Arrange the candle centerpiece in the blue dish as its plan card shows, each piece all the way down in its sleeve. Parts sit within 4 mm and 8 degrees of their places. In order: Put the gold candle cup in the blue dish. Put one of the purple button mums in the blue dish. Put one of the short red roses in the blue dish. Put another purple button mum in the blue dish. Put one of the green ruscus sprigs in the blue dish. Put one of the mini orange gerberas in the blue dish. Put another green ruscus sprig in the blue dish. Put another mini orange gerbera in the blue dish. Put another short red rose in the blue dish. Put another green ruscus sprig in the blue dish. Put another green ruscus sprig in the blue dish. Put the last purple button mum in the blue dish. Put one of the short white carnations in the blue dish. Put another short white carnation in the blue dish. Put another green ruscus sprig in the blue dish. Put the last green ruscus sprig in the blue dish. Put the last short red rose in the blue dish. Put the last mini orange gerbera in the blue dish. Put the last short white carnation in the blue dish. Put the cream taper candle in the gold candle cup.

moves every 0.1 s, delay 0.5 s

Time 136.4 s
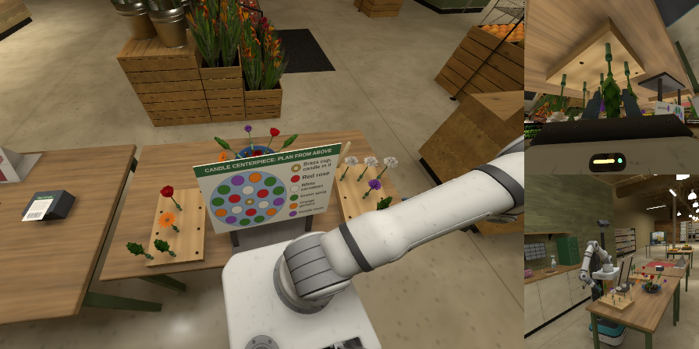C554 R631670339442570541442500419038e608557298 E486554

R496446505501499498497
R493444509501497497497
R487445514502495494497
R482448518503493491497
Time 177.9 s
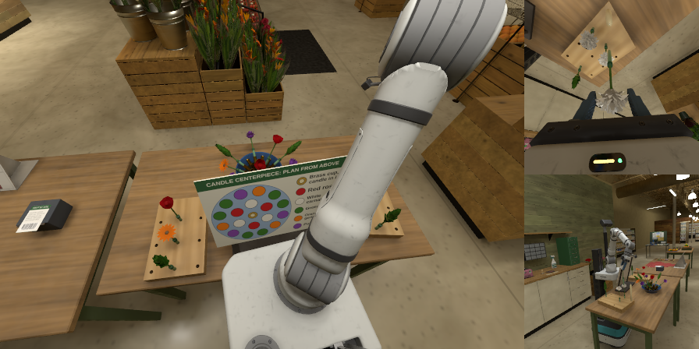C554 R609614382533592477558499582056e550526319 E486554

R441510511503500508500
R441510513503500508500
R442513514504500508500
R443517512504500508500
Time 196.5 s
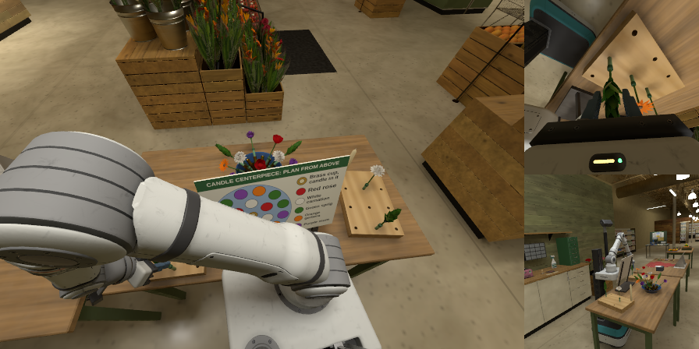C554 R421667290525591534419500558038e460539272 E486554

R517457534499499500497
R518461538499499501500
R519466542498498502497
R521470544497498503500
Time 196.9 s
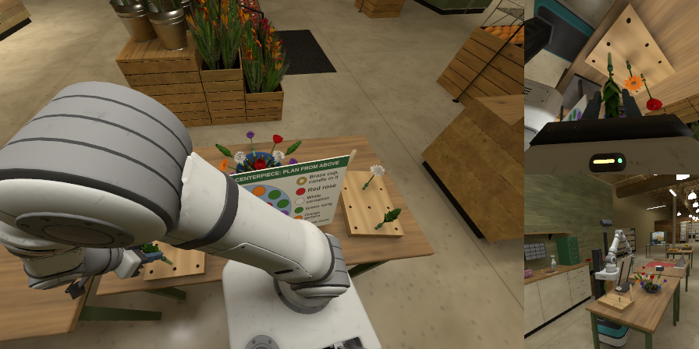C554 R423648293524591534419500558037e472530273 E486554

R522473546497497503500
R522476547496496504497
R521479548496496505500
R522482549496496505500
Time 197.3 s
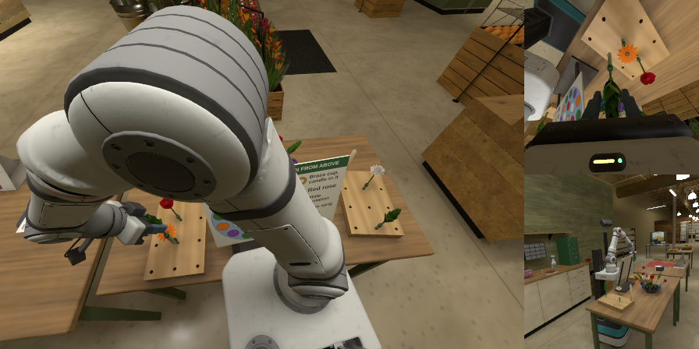C554 R429631307523592533418500557037e488521278 E486554

R523485549496495506500
R523489550495495506500
R523491551495495506500
R523494551496495506500
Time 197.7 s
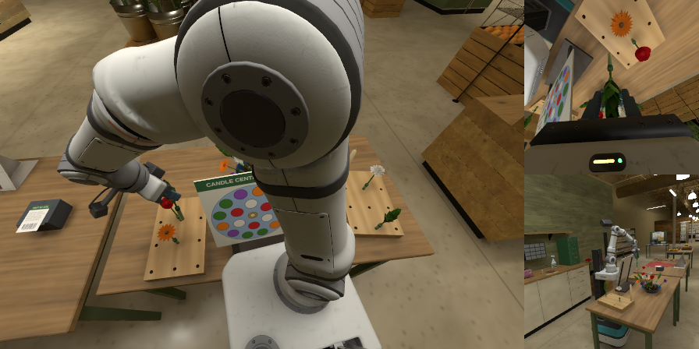C554 R438620326516595528415499553037e502517283 E486554

R524496551496495506500
R525498550496495506500
R526500550496495506500
R526502550496495507500
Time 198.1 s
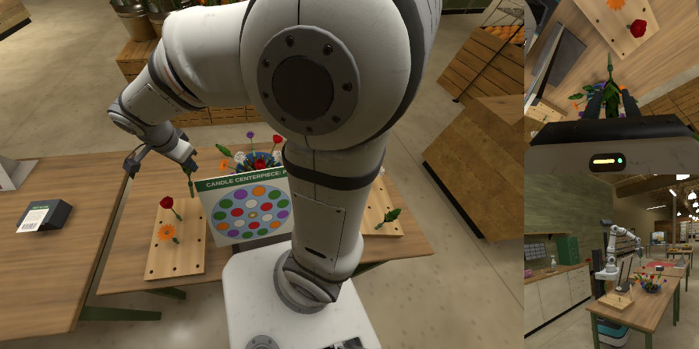C554 R447615345507597522413495548037e511515285 E486554

R528504549496495507500
R529505549497495506500
R529506548497494506500
R530507547497494507500
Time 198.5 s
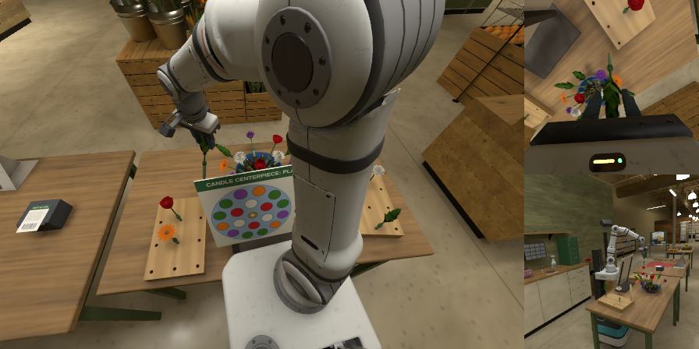C554 R457613366497599516410490542037e513515291 E486554

R532509545497495507500
R533510545497495507500
R534511543497495507500
R535513542497495507500
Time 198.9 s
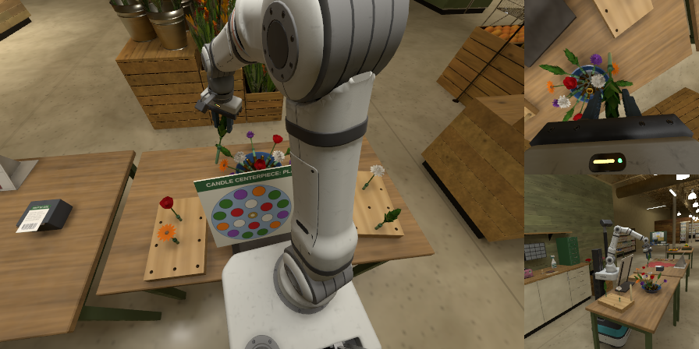C554 R468615385487599509408484537037e513518302 E486554

R536515541497496507500
R536516540498496507500
R537518538498496507500
R538520536498496507500
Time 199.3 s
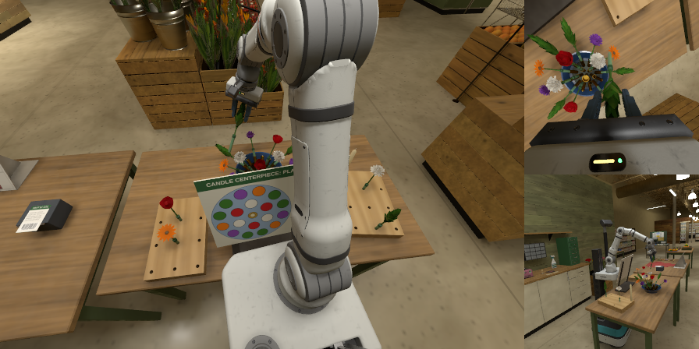C554 R481619404476597503408477531037e516523317 E486554

R539523534498496506500
R539526532499497505500
R539529528499498504500
R538533525499498503500
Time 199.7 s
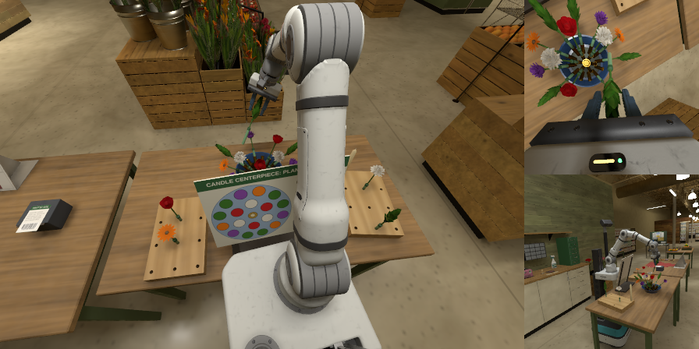C554 R496625420467594497409469526037e521532334 E486554

R536538520
R533544514
R526547504501500500500
R517548495
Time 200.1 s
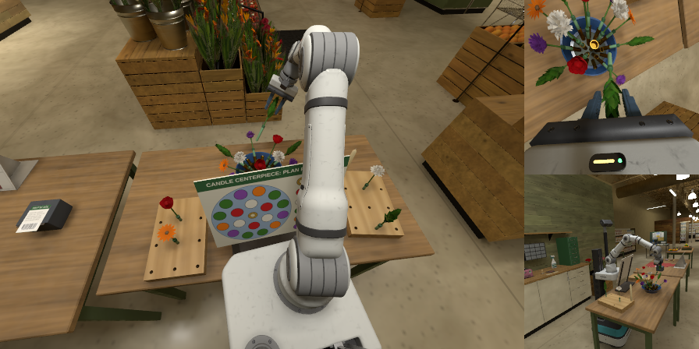C554 R511634433459591493410462522037e530546349 E486554

R508540490
R499528489
R496515491
R496507495
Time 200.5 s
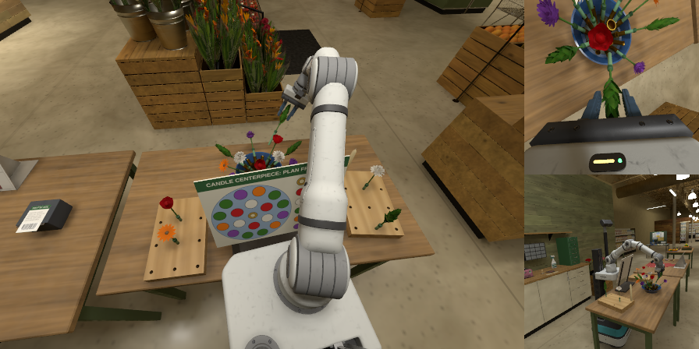C554 R525650440458590491411460521037e538560359 E486554

R498503498
hold
hold
hold
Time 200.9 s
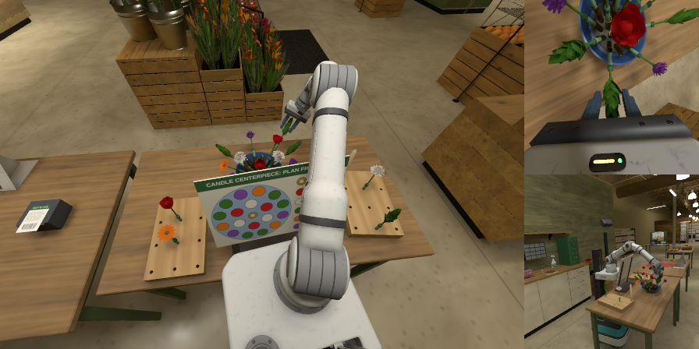C554 R528665437457590492411460521037e541566362 E486554

R499500498
R497501497
R495504495
R494508494
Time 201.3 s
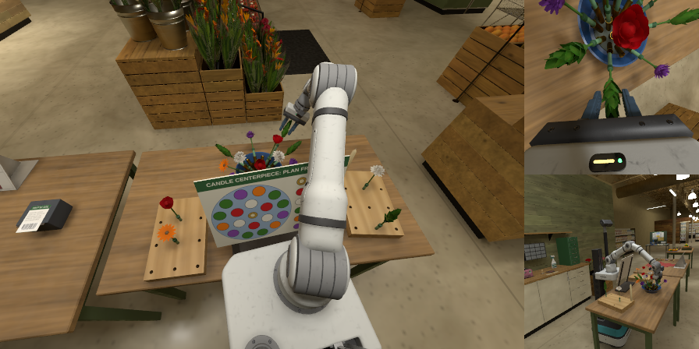C554 R527666436458590492411460521037e540565362 E486554

R492513491
R490516489
R491515490
R493511492
hold
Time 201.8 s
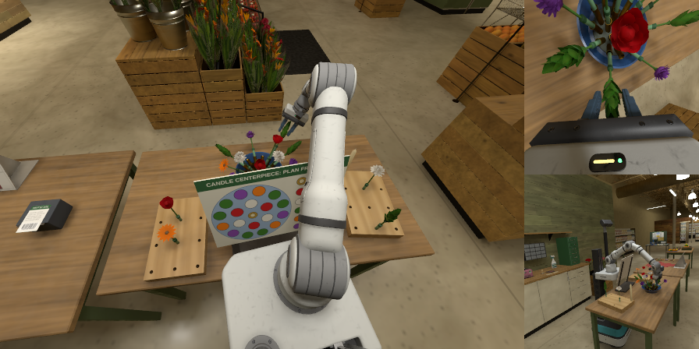C554 R526667435458590492411460521037e540565362 E486554

R499501498
hold
hold
R499502499499500500511
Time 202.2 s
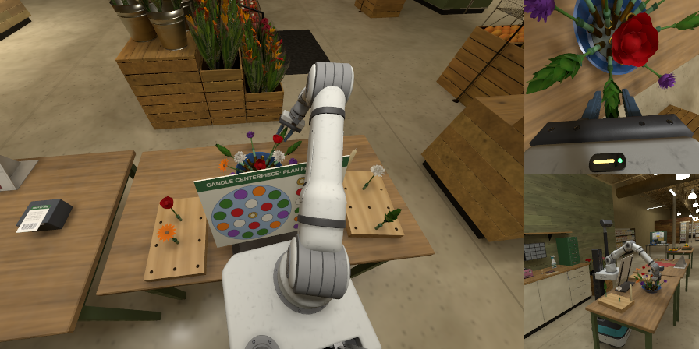C554 R522673431458590492411460521037e538564362 E486554

hold
hold
hold
R502494500
R506486501
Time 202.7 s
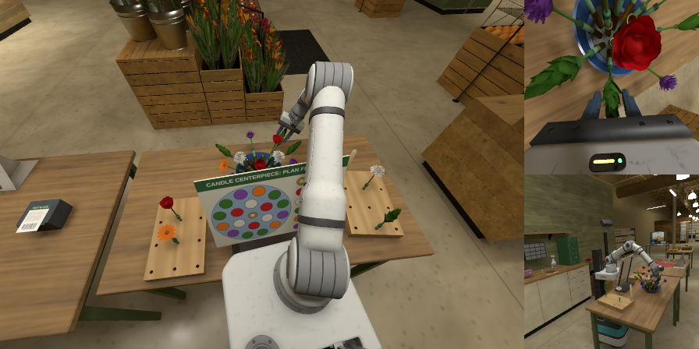C554 R522674430458590492411460521037e538564362 E486554

R512474503
R518462503
R524461499
R528470491501500500500
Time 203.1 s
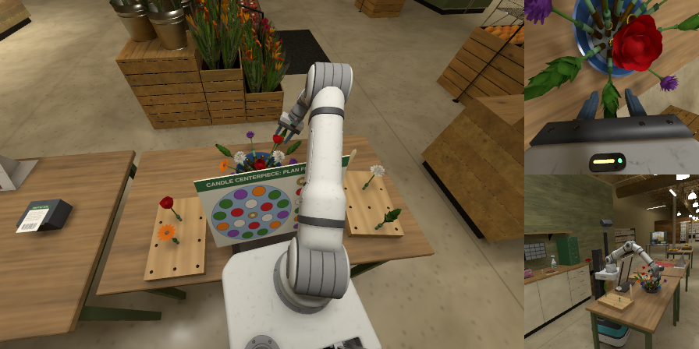C554 R521674430458590491411460521048e537565362 E486554

R533483480502499500504
R540490470504498500500
R544493463506497499500
R545494461508496498500
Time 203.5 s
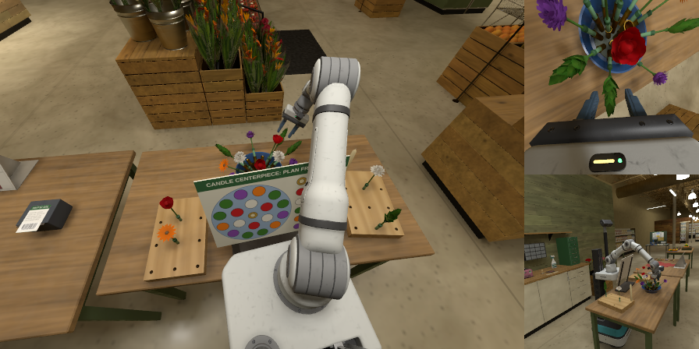C554 R527663431458590492411460521048e539561359 E486554

R544495460510495497500
R543497460512494497500
R542497459513493497500
R541497458513493496500
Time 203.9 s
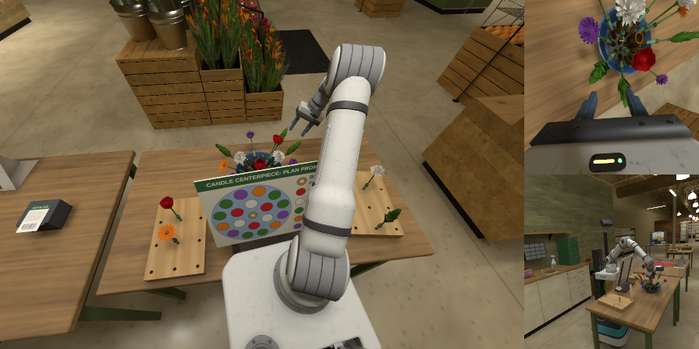C554 R541656422458590495411459518052e546552352 E486554

R541497457512493495500
R540498456512493495500
R539498456512493495500
R538498455512494495500
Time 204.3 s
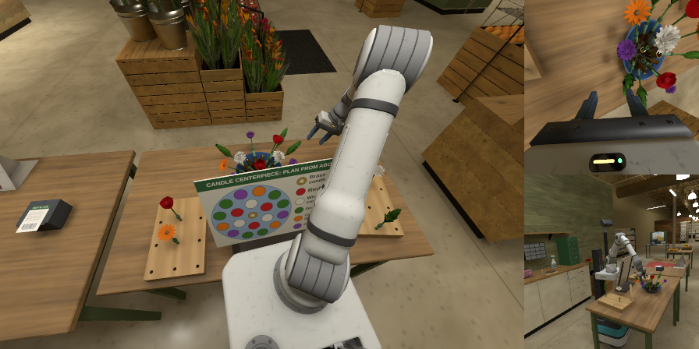C554 R556655408460592504409460508052e553541340 E486554

R536498454512494495500
R535498453512493495500
R534498453512493494500
R534498452512493494500
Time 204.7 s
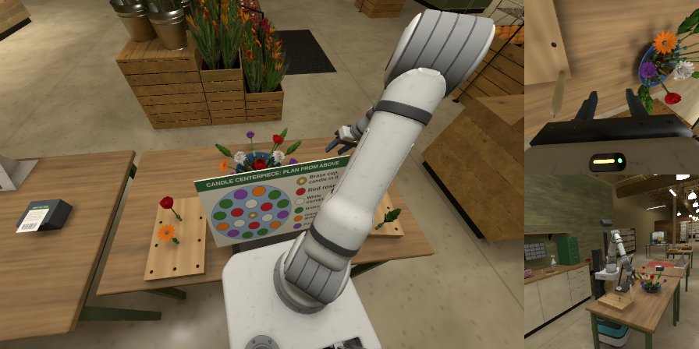C554 R573654391464592517407465492052e559533326 E486554

R532498451512494493500
R531498450512494493500
R530499450511494493500
R530500450510494494500
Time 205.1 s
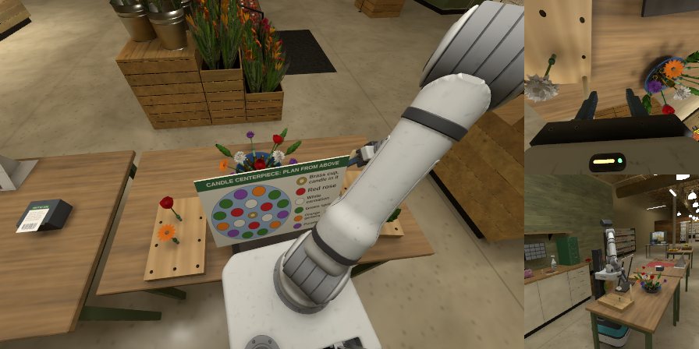C554 R589653371468590531406475476052e565528313 E486554

R530501449508495495500
R529502448505497496500
R526504450503498497500
R523507455
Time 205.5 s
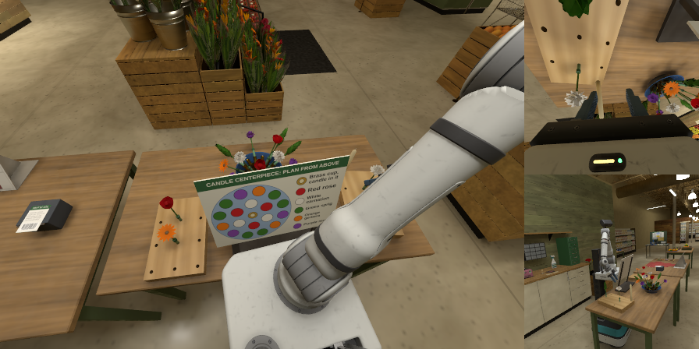C554 R602652351473586544407489465052e570526300 E486554

R517510468
R508512485
R501511499
R498507503500500500500
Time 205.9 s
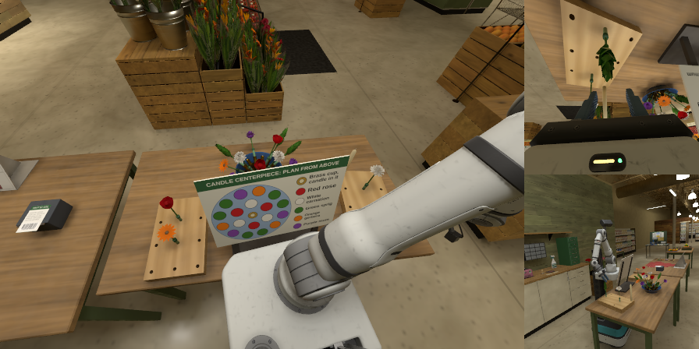C554 R613652330476582552408499460052e576526289 E486554

R499503502
hold
hold
R500500501
